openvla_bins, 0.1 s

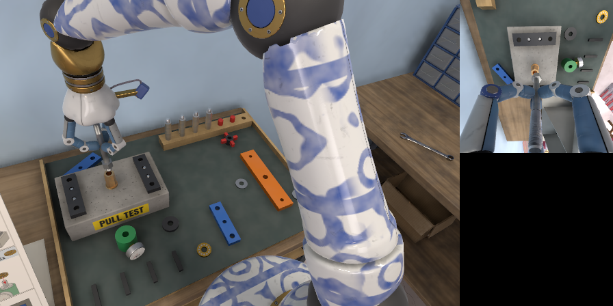R -251 -12 625, -11 69 72, -5 72 -69, 6, tips 0 -11 132, 9 6 132, -10 5 132. Base. Camera 1453, 11 -68 -73

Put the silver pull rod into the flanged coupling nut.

127 129 129 128 128 128 0 128 128 128 128 128 128 128 128 128 128 128 128
